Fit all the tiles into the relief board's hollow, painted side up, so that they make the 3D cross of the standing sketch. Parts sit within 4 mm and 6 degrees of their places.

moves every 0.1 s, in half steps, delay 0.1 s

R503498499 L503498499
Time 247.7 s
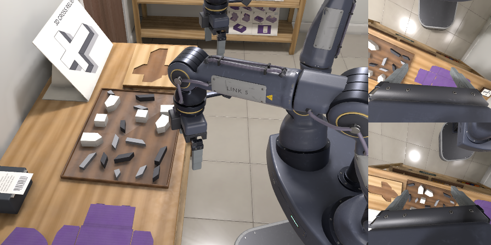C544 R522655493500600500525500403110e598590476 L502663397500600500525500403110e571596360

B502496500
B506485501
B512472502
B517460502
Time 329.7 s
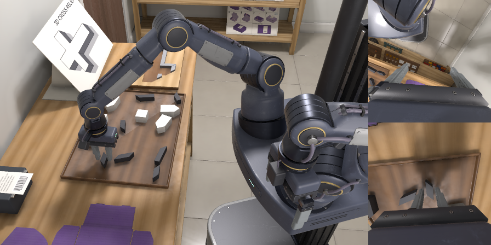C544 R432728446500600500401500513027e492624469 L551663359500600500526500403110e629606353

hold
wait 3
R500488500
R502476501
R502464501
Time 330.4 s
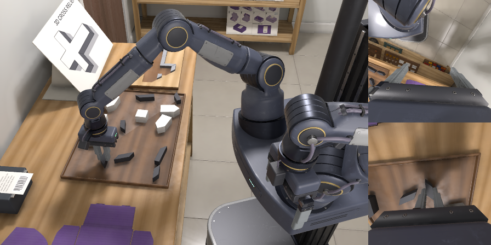C544 R432728445500600500401500513016e492624469 L551663359500600500526500403110e629606353

R502460504
R504460517500496500500
R510470537500490500500e512478533
R514478565500482500500e513474551
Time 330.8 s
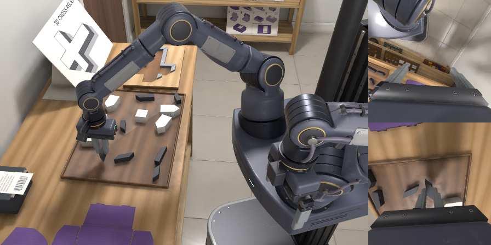C544 R433720447500600500401500512016e495619471 L551663359500600500526500403110e629606353

R519484590500474500500e516472562
R523492606500470500500e518472570
R526496617500468500500
R527496623500466500500
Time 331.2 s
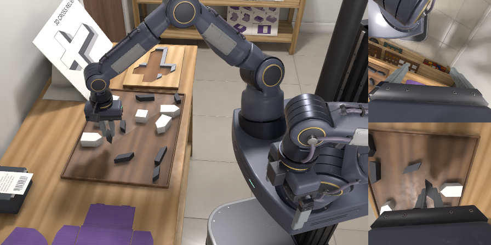C544 R436716465500600500400500494016e498613484 L551663359500600500526500403110e629607353

R526498625500464500500
R526498620501466498500
R526498620501466498500
R525500622500466500500
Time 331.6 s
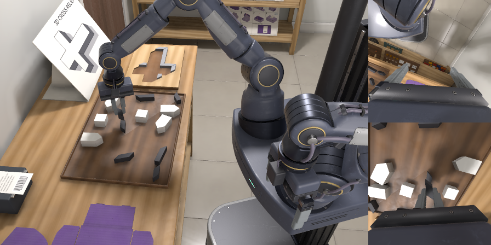C544 R442716492500600500405500468016e503609500 L551663359500600500526500403110e628606353

R527500623500466500500
R528498621500466500500
R526498620500466500500
R527498623502464501500
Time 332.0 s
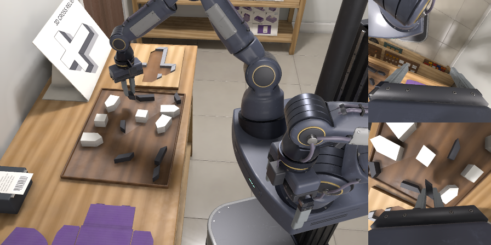C544 R447716519500600499417500444016e509609513 L550663359500600500526500403110e628606353

R525498622502464501500
R527498623500464500500
R527500619500466500500
R526500617502466501500
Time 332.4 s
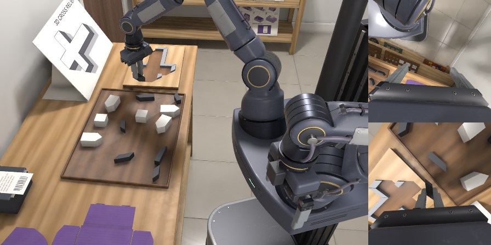C544 R453716546500600500435500424016e513612525 L551663359500600500526500403110e628606353

R527498623502466501500
R525498622500466500500
R527498623500464500500
R527500623502464501500
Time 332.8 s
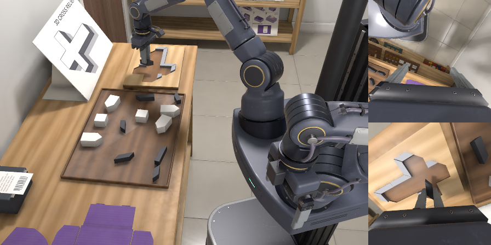C544 R459716572500600500456500410016e515618535 L551663359500600500526500403110e628606353

R526500617502466501500
R523500606500470500500
R520504588502474501500
R516512564502480501500
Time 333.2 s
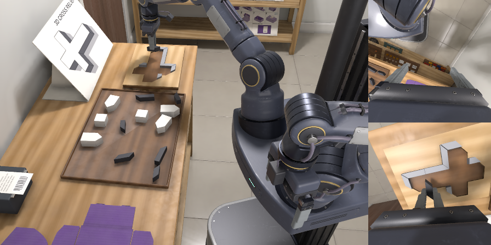C544 R463716595500600499478499402016e516631546 L551663359500600500526500403110e628606353

R510516541502488501500
R504516519
R501514506
R501510498
